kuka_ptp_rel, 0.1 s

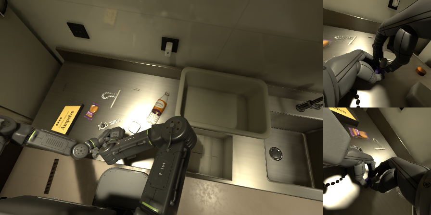R joints 81 16 -126 121 21 -76 111, 383 0 856, 5 -4 -100, 96 29 4, 21, tips 12 23 104, 20 56 105, 5 56 105, -8 34 55, -18 33 50. L joints 59 37 -124 111 140 48 -3, 386 2 818, 8 -81 -59, -100 -10 0, 14, tips 14 -25 105, 21 -51 106, 5 -51 105, -9 -36 47, -18 -35 43. Torso joints 777. Base. Camera 248 -212 1666, 38 2 -92, 16 -99 5

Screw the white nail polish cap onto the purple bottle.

R: PTP_REL {A1 3.33, A2 0.68, A3 -3.05, A4 -0.44, A5 -2.07, A6 10.08, A7 -6.04}
R: SET_ring({ring_x 0.1, ring_y -0.2, ring_z 1.2})
L: GRIP(0.0)
